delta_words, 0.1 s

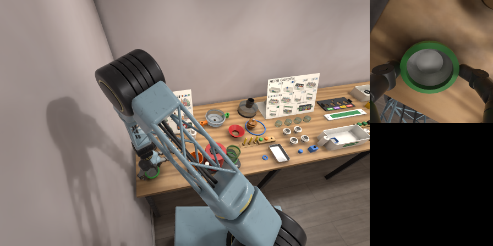R -192 948 438, 1 100 2, 66 -2 75, 82, tips 0 -57 176, 30 123 158, 0 49 178, -30 124 158. Base. Camera 985, 0 76 65, 100 0 0

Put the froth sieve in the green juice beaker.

R up 2 close 16t500512499i500493506m500482498r500493506 B500500500
